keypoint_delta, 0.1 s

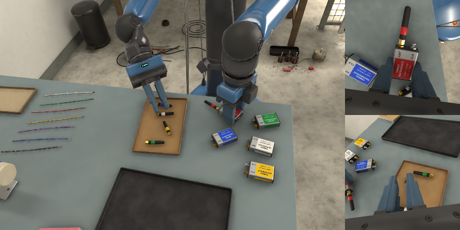R -88 466 414, 32 55 -77, -93 3 -36, 16. L 99 521 417, 0 100 0, 69 0 73, 34. Camera 542, -10 77 63, 99 12 0

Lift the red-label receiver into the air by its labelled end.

R497483498515497507507506504 L496482494469501484516501534
